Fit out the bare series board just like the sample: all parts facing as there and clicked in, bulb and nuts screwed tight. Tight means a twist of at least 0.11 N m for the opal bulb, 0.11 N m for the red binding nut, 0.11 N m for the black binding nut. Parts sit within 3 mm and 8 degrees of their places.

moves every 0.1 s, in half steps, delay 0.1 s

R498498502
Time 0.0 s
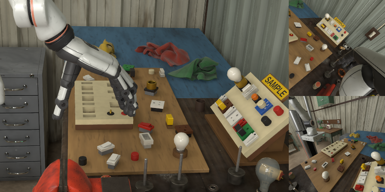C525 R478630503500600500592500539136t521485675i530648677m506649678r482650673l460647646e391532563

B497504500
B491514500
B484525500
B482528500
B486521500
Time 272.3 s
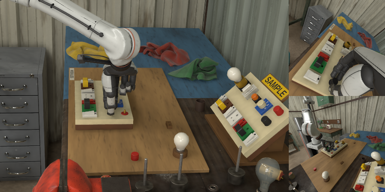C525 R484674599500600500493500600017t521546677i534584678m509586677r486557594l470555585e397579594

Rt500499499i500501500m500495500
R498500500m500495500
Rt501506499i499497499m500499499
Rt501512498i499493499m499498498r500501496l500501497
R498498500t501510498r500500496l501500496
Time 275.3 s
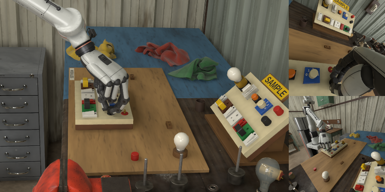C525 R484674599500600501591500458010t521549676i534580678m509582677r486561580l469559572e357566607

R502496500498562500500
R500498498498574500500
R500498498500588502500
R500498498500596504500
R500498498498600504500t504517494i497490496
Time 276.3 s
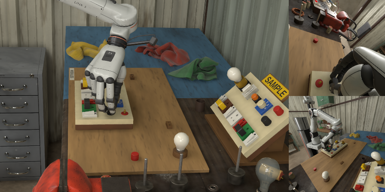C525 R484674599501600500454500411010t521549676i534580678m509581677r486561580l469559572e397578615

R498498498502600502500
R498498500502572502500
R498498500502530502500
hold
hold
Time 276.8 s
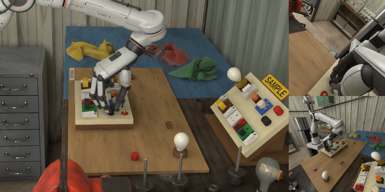C525 R484674599500600499407500462010t521549676i534580678m509581677r486561580l469559572e412589611

Rt502512497i498494498m500497499
R498496500502498500500t500503500i500499500m500499500
R498496500502494500500t500499500i500501500m500501500
R498498500502490500500t500499500i500501500m500501500
R498498500500484500500t500498499i500502499m500502499
R498498500500472500500t500498499i500502499m500502499
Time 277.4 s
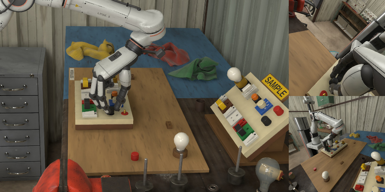C525 R484674599500600500409500458014t521547676i534582678m509583677r486561580l469559572e411588611

R498498500500442500500t500493500i500510500m500508500r500499502l500499502
R496496500500412500500m500509501r500500505l501496504
R496496500500400500500t500497501m500506501r500497508l501498507
R498496500498400498500r500499504l501499504
R498496500498400498500r500496506l501500503
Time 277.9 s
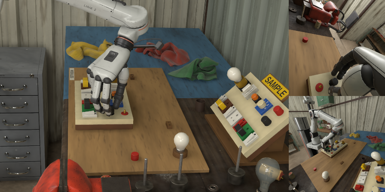C525 R484674599499600501450500413031t521540676i534592678m509592678r486560585l469556577e399579614

R498496502500400498500r500498505l500500502
R498498502500402498500l500500502
R496498500500402498500r500500503l500500502
R496496500500404496500r500501502l501500502
R496496500502406496500l501500502
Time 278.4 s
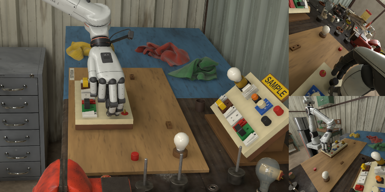C525 R484675599498600500542501409030t521541677i534592678m509592678r486557592l469556581e373569611

R498496500502422496500l501500502
R498496498500442496500l500500502
R498498498500456498500
R498498498502458498500
R500498498502460498500
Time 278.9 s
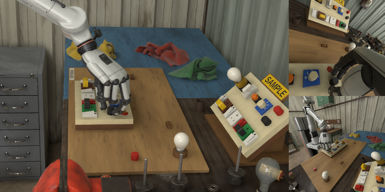C525 R484675599499600499589501455030t521541677i534592678m509592678r486557594l469556584e359566607

R500496498502464498500
R500498498502466498500
R498498496502468498500
R498498496502468500500
R500498498502468500500
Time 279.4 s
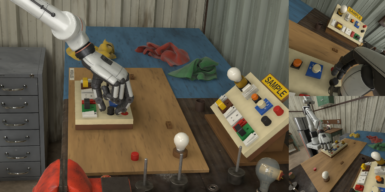C525 R484674599500600499599500489030t521541677i534592678m509592678r486557594l469556584e357566607

R502498500502468500500
R500500500502464500500
R500500500502462500500
R500498500502460500500
R500498500502460500500
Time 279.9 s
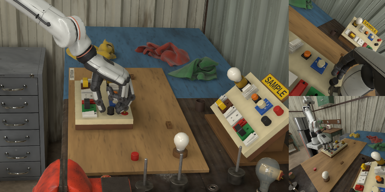C525 R484675599499600499598501522030t521541677i534592678m509592678r486557594l469556584e361566605

R500500500504458500500
R500498498504448500500
R500498498502436500500
R500500500502426502500
R500502500502416502500
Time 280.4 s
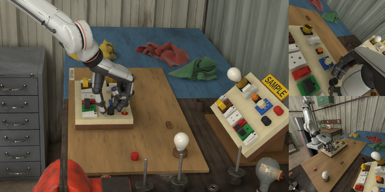C525 R484674599501600499577500564030t521541677i534592678m509592678r486557594l469556584e371568601

R500502498502408502500
R500500498502404504500
R500500500502406506500
R500500500502442506500
R500500500502480504500
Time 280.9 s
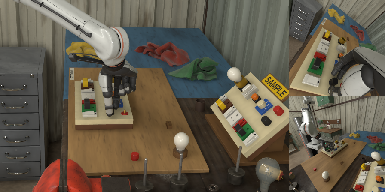C525 R484674599502600499501501600030t521541677i534592678m509592678r486557594l469556584e394577594

hold
hold
Rt500503500i500497500m500498500
Rt500505500i500495500m500496500
Rt500505500m500496500
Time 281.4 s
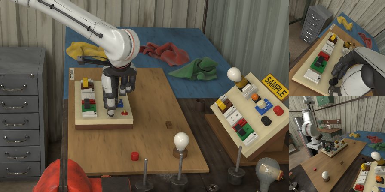C525 R484675599500600500492500600029t521541677i534591678m509592678r486557594l469556584e397579594

Rt500505500i500495500m500495500
Rt500505500i500495500m500496500
Rt500499500i500495500m500495500
Rt500499500i500495500m500495500
Ri500495500m500495500
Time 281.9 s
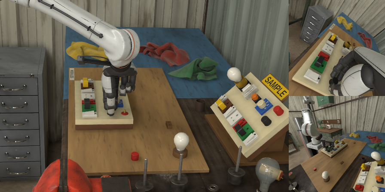C525 R484674599500600500493500600016t521547677i534583678m509584678r486557594l469556584e397579594

Rt500504499i499498499m500499499
Rt501512497i498496498m500497498r500500497l501500498
Rt501519495i498493497m499494497r500500496l501501496
Rt502520494i498491497m499492497r500500496
R500498502500504500500i498490497r500500496l501501496
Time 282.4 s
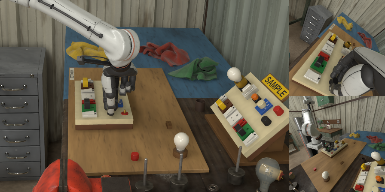C525 R484675599500600500493500600012t521548677i534582678m509582677r486557590l470557581e397579594

R498498502500520500500m500492496r500500496l501501497
R498496502500540500500m500493497r500501496l500501497
R498496502500566500500r500501496l500501497
R498496502498588498500
R498496502498596496500r499501496l500501497
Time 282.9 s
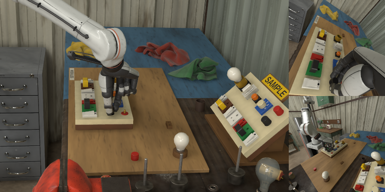C525 R484675599498600500531501595010t520549676i534580678m508580677r486558584l470558576e390575595

R498498502500592496500
R498496502500580496500r499501497l500501497
R498496502498564496500
R498498502498556496500r500502498
R498498502498554498500
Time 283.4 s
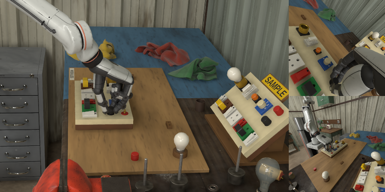C525 R484675599499600501587501549010t520549676i533580678m508580677r485559580l469560573e369568602

R498498502498544498500
R498498500498536498500
R498498500498534500500
R498498500498532500500
R498498500498532500500
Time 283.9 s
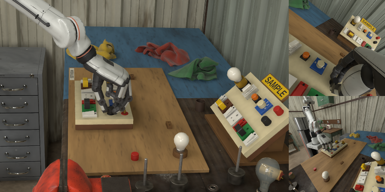C525 R484675599499600501599501511010t520549676i534580678m508581677r486561579l469560572e360566606

R498498500498532500500
R498498500498532500500
R498498502498532500500
R500498502498532500500
R500498500498532500500
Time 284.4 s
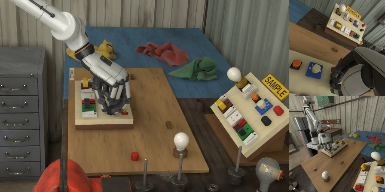C525 R484675599500600501598500480010t520549676i534580678m508581677r486561579l469560572e357566607

R500498500498532500500t505518495
R500498500498532502500
R500498500498540502500
R500500500498554502500
R500498500498562500500
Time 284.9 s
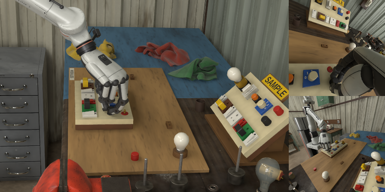C525 R484675599500600501585501448010t520549676i534581678m508581677r486561579l469560572e358566607

R500498500498572502500
R500500500498584502500
R500500500498594502500
R500498498498598504500
R500498498500600504500
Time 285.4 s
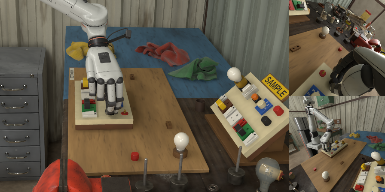C525 R484675599502600500524500403010t521549677i534581678m508581677r486561579l469560572e374569611

R500498498500600504500
R500498498500602504500
R500498498502602502500
R498498498502602502500
R498498498502600502500
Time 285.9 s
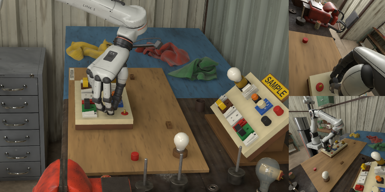C525 R484675599502600499435500424010t521549677i534581678m508580677r486561579l469560572e400580614

R498500498502582502500
R498498498504542502500
hold
hold
hold
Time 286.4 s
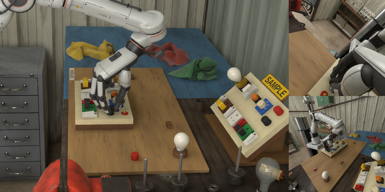C525 R484675599500600500407500462010t521549677i534581678m508580677r486561579l469560572e412589611

Rt502510497i499495498m500497499
R498498500500498500500t500501500i500499500m500499500
R498498500500494500500t500499500i500501500m500501500
R498498500502490500500t500499500i500502500m500502500
R498500500502484500500t500498500i500502500m500502500
R498500500500472500500t500498500i500502500m500503500
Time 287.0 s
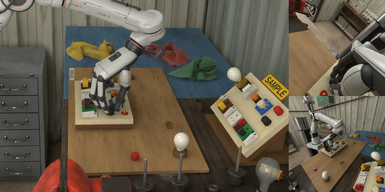C525 R484675599500600500410500457014t520547677i534583678m508582678r486561579l469560572e411588611

R498498498500442500500t500493500i500509500m500509500r500498503l500499502
R498498500500412500500m500511500r500497509l501497507
R496496500500400500500t501496499m501507500r500499507l500498505
R496496502498398498500t501500500r500499504l502497505
R498496502498400498500m500499500r500500503l501498504
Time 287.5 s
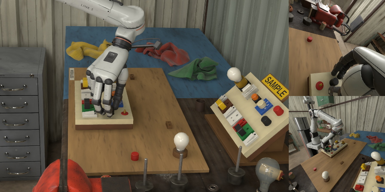C525 R484675599499600501458500409031t521540677i534592678m509593678r486558587l469557578e399580614

R498496502500398498500l501498504
R498496500500400498500r500500503
R496496500500404498500r500500503l500500502
R496496500500406498500r500500503l500501502
R498496498500406496500r500500503
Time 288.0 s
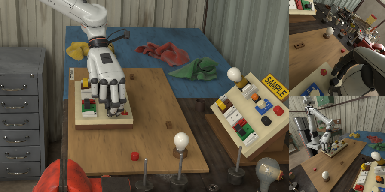C525 R484675599498600500549501413030t521541677i534592678m509592678r486558592l470555583e374569611

R498496498502422496500
R496496498502444496500
R498498498502456496500
R498498498502458498500
R498498498502458498500
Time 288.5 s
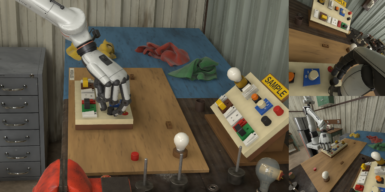C525 R484675599499600500591501458030t521541677i534592678m509592678r486557594l469555584e359566607

R500498498502462498500
R500498498502468498500
R500498498502468500500
R500498498502468500500
R500498498502468498500
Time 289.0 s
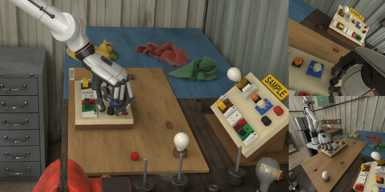C525 R484675599499600500600501492030t521541677i534592678m509592678r486557594l469555584e357566607

R500498498502468498500
R500498498502466500500
R500498500502462500500
R500498500502460500500
R500498500502460500500
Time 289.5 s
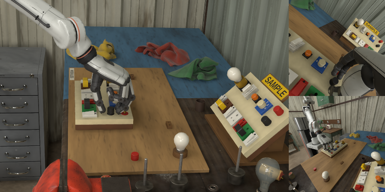C525 R484675599500600499597500525030t521541677i534592678m509592678r486557594l469555584e361566605

R500500500502460500500
R500498500502450500500
R500500500502436502500
R500500500502428502500
R500500498502418502500
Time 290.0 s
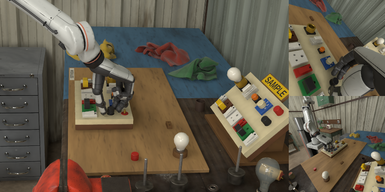C525 R484675599500600498573501569030t521541677i534592678m509592678r486557594l469555584e371568602

R500498498502408502500
R500500498502402504500
R500500500502404504500
R502500500502440506500
R500500500502478506500
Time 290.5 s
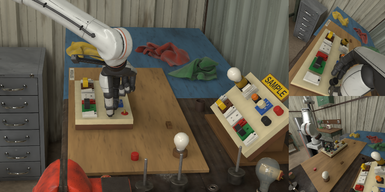C525 R484675599502600499497501600030t521541677i534592678m509592678r486557594l469555584e393577595

R498498502
hold
hold
hold
Rt500506500i500494500m500496501
hold
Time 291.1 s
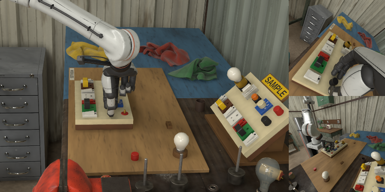C525 R484675599500600500493500600030t521541677i534592678m509592678r486557594l469555584e397579594

Rt500506500i500493500m500495500
Rt500506500i500493500m500494500
Rt500501500i500493500m500494500
Rt500500499i500493499m500494499
Ri499498499m500494499
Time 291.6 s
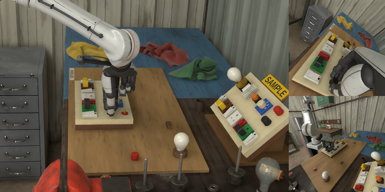C525 R484675599500600500493500600015t521547678i534582679m509584678r486557594l469555584e397579594

Rm500494499
Rt501508498i499495499m500498499r500500499
Rt502522494i498488497m500494496r500500496l501501497
Rt503529490i497485494m499490494l501501496
Rr500500496
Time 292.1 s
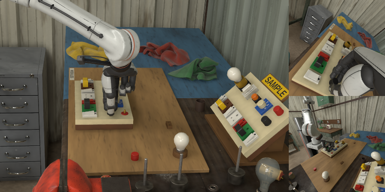C525 R484675599500600500493500600011t521547677i534579679m509580678r486558592l470556583e397579594

R498498500t503527491i497486495m499489495r500500496l501501496
Rt503528491i496485495m500488495r500500496
R500498500500508500500t502526491i496486495m500489495r500501496l500501497
R500498500500526500500r500501496l500501497
R498498500500552498500t503528490i497485494m499488494r499501496l500501497
